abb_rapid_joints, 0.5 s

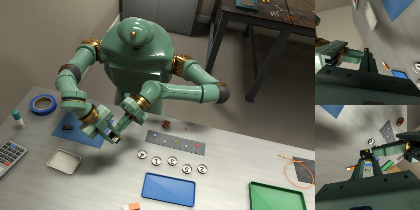R joints 131 3 -65 36 146 -115 28, 721 15 145, -2 60 -80, -78 50 39, 24. L joints 137 36 -90 115 67 -61 143, 685 19 141, 77 -50 -39, -1 60 -80, 2. Torso joints 38. Camera 1233 167 908, -68 -2 -73, -14 99 10
T_ROB_R: MoveAbsJ [131.4,2.7,-65.4,36.0,145.8,-114.7,27.9], vmax, fine, tool0;
T_ROB_R: g_MoveTo 23.7;
T_ROB_L: MoveAbsJ [136.6,35.8,-90.1,114.8,66.8,-61.3,142.7], vmax, fine, tool0;
T_ROB_L: g_MoveTo 2.2;
Set_torso [37.9];

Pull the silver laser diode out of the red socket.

T_ROB_R: MoveAbsJ [131.4,2.8,-65.4,36.0,145.6,-114.6,27.8], vmax, fine, tool0;
T_ROB_R: g_MoveTo 14.2;
T_ROB_L: MoveAbsJ [138.6,39.0,-89.2,119.3,69.7,-63.2,143.5], vmax, fine, tool0;
T_ROB_L: g_MoveTo 0.0;
